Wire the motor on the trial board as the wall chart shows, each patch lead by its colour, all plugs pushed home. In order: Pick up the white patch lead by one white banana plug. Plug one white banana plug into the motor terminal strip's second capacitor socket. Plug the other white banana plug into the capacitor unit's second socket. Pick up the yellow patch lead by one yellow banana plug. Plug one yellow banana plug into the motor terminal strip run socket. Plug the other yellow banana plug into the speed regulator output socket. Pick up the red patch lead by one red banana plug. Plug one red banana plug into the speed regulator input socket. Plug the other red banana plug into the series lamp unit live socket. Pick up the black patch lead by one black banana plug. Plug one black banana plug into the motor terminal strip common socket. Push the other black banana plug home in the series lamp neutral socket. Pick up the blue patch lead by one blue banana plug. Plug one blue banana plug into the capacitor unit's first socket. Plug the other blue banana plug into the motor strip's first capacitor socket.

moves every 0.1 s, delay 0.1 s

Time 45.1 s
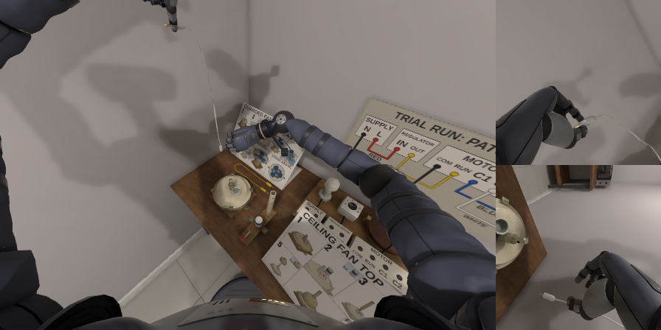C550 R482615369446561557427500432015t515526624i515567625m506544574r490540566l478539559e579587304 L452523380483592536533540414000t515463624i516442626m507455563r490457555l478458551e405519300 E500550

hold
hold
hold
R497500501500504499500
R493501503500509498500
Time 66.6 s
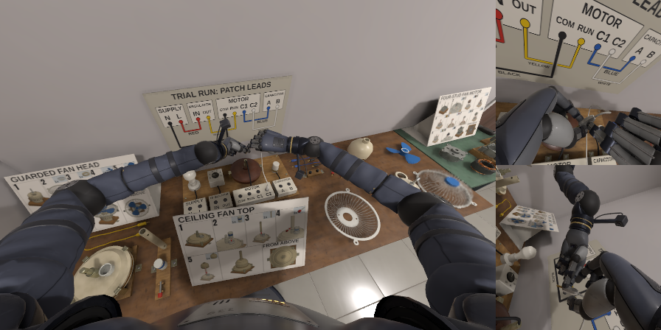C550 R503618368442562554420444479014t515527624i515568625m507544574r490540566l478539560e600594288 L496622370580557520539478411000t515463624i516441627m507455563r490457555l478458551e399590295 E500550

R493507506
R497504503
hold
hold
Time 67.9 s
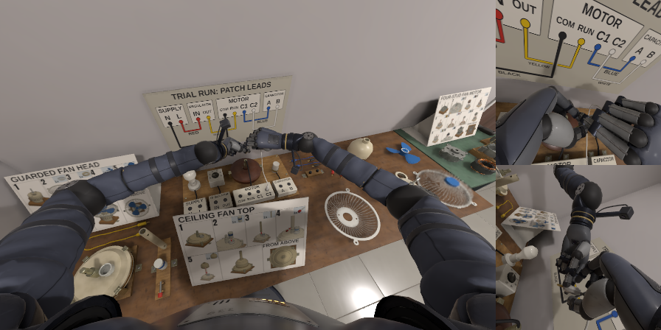C550 R500619371442565550419445479014t515527624i515568625m507544574r490540566l478539560e595593293 L496622370580557520539478411000t515463624i516441627m507455563r490457555l478458551e399590295 E500550

R501500500t500503501i500496500
Ri500495500
Rt500504500i500495500
Rt500505500i500495500
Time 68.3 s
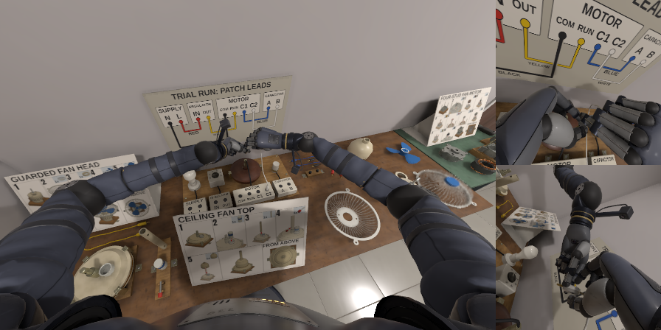C550 R500619371443565550419445479010t515529625i515564625m507544575r490540566l478539560e595593293 L496622370580557520539478411000t515463624i516441627m507455563r490457555l478458551e399590295 E500550

Rt500505500i500495500
Rt500505500i501495500
Rt500500499i501494500
Rt500499500i501494500
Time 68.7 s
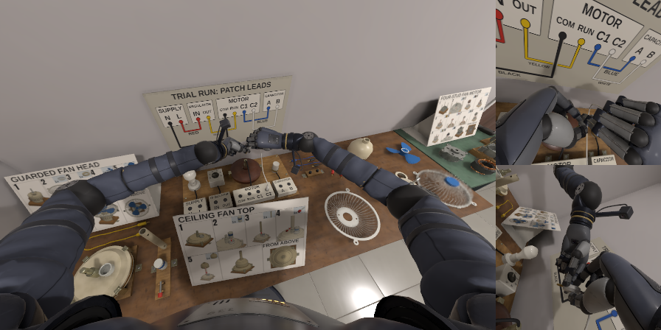C550 R500619371443565550419445479003t515533625i516559626m507544575r490540566l478539560e595593293 L496622370580557520539478411000t515463624i516441627m507455563r490457555l478458551e399590295 E500550

Rt501506498i501496498m499500499
Rt501515496i501491496m500500497r500500498l501501498
Rt502521493i502486493r500500497
Ri503484494m500500497l501501497
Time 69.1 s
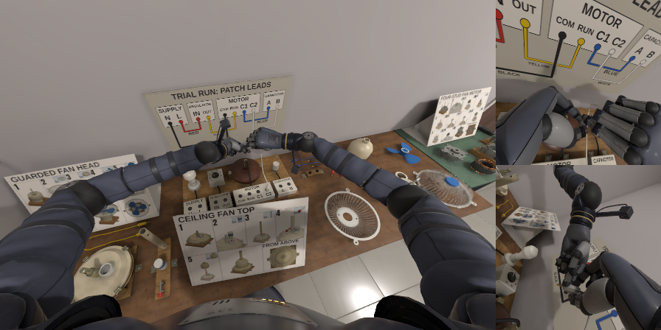C550 R500619371443565550419445479002t515534624i516557625m506544573r490540565l479539559e595593293 L496622370580557520539478410000t515463624i516441627m507455563r490457555l478458551e399590295 E500550

Rm500500497r500500497
Rt502517494m500500497r500500497l500500498
Ri502483493m500500497l500500498
Rm500500497r500500497l500500498
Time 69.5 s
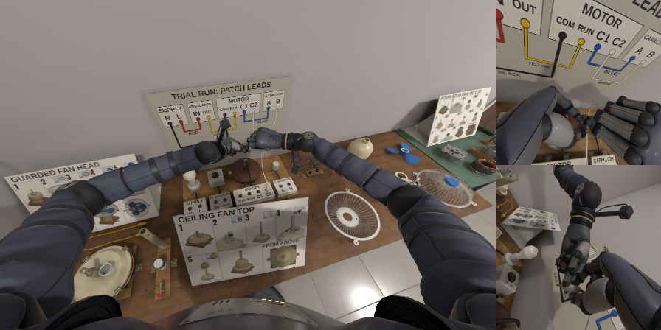C550 R500619371443565550419445479000t515535624i518557626m506544569r490540561l479540556e595593293 L496622370580557520539478411000t515463624i516442627m507455563r490457555l478458551e399590295 E500550

hold
Rm500500497r500501497l500501498
hold
Rm500500497r500501498l500501498 Lt502487495i503514495
Lt501495499i501505499
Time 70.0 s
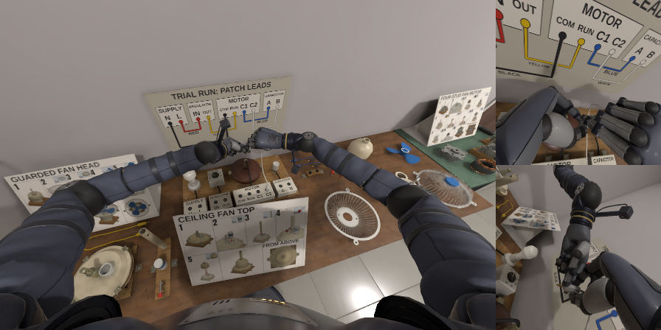C550 R500619371443565550419445479001t515535624i517557625m506544565r490541558l478541553e595593293 L496622370580557520539478411000t515463624i516441627m507455563r490457555l478458551e399590295 E500550

Lt500501500i500499500
Rt503517494m500501499r500501499l500501499 Lt500502500i499498500
Lt500503500i499497500
Lt500503500i499496500
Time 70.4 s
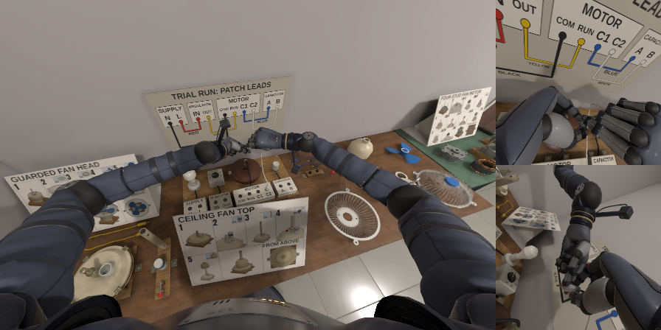C550 R500619371443565550419445479001t515535624i517557625m507545563r490542557l478542551e595593293 L496622370580557520539478411004t515466624i515440627m507455563r490457555l478458551e399590295 E500550

Rr499501499 Lt500509500i499491499m500502503r500502504l501502504
Lt500507500i500494499m500501504r500501503l500501503
Lm500500506r500502507l501502506
Lt500501500m500500504r500501504l500501503
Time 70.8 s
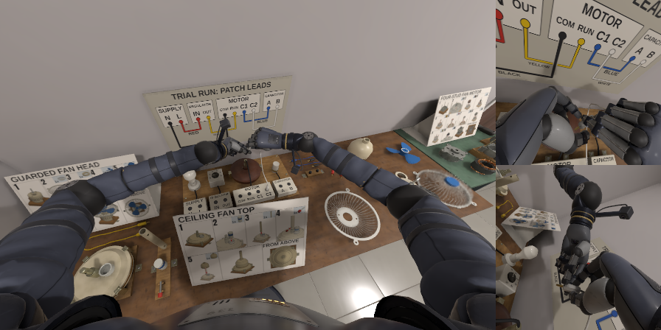C550 R500619371443565550419445479001t515535624i517557625m507545563r490543556l478542551e595593293 L496622370580557520539478411014t515473624i515432626m507456566r490459559l478460554e399590295 E500550

L499499499m500502505l500500502
L492495497500500501500i500501500m499502504r500500502l500500502
R501500499501500500500 L482491495501501502500m499500505r500500502
R504501498 L473489492502501505500m500500502r500500502
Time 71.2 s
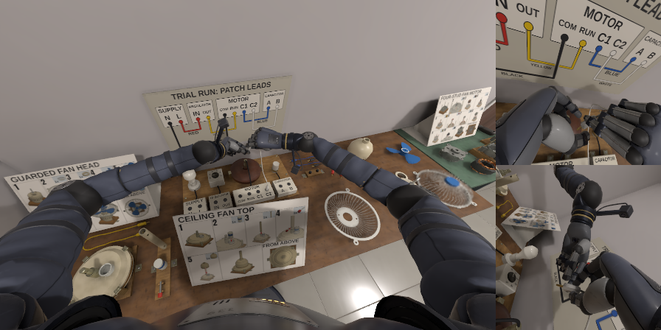C550 R500619371442565550419445479001t515535624i517557625m507545563r489543556l478542551e595593293 L493621369579558520539478410014t515474624i515432626m506458572r490460563l478461557e397590295 E500550

R506502497502500499500 L466489489502502507500m500499502r500500502l501500502
R510502496502499499500 L460490487503503510500r500500502e470479483
R514504495503499499500 L456493485504503512500e468477479
R517506494503499498500 L455495483504503513500e468479475
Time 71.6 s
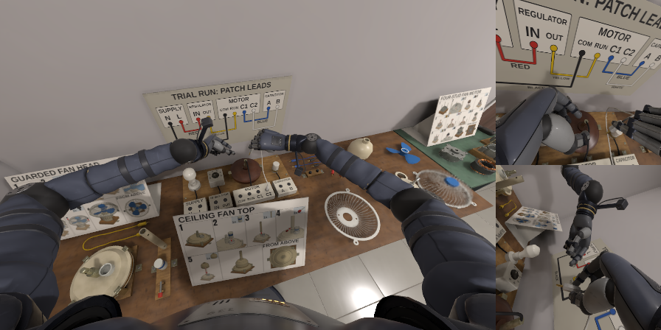C550 R504620370443564551419446477001t515535624i517557625m507545563r489543556l478542551e597594291 L477617364572566521538487408014t515474624i515432626m506457574r490460566l479461559e386583289 E500550

R519506493503499498500t504516495 L455497482505503514500e471481473
R523507492504499497500 L455497482506503514500
R526510491505499496500e517498486 L455497482506504514500
R530513490506500495500e519496484 L455495481506505515500
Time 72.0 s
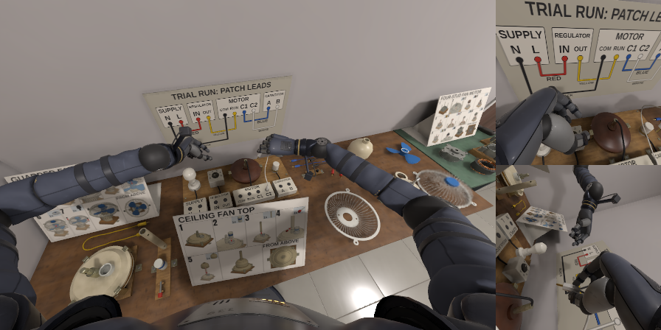C550 R513623367445563554417451473001t516535624i517557625m507545563r489543556l478542551e602594286 L457616356558578524535503406014t515474624i515432626m506457574r490460566l479461560e373575277 E500550

R534516489506500493500 L457491481507505515500
R538520488507500491500 L462485483507505514500
R540524488507500490500 L469480487506506513500
R539528491508502489500 L479472493506507512500
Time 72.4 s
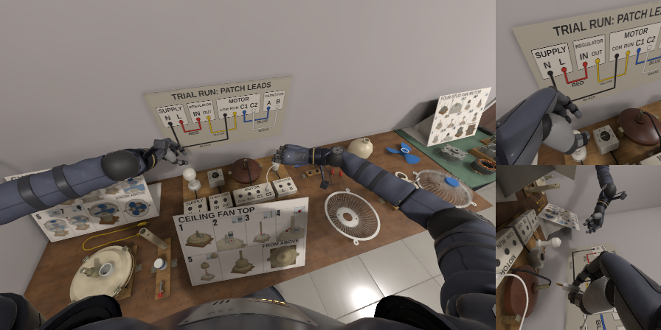C550 R529631362452563561412464469001t516535624i517557625m507545563r489543556l478542551e611593278 L438611349541586529526520405014t515474624i515432626m506457574r490460566l479461560e364566262 E500550

R536533494508503488500e513498482 L488467498505508510500
R531537496506504488500 L496464503503509509500
R527539497505505489500 L502463507502509509500
R519538498504504491500 L505469508501507508500
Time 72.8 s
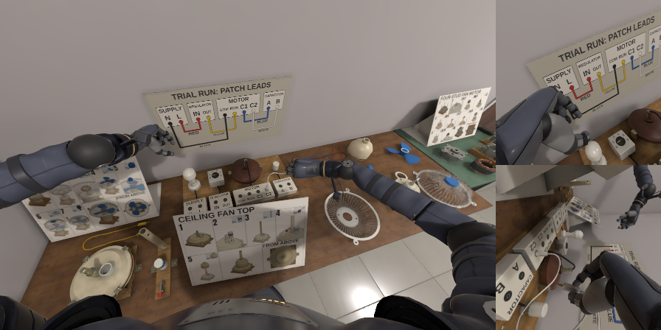C550 R544646360466564570406483470001t516535624i517557625m507545563r489543556l478542551e616593270 L433596349531590530510529405014t515474624i515432626m506457574r490460566l479461560e361560255 E500550

R513534500503503494500 L505477507501506506500
R506527500502502496500 L504486504501504504500
R502520500e495507500 L502493502501502502500
R501510500501500499500e498502501
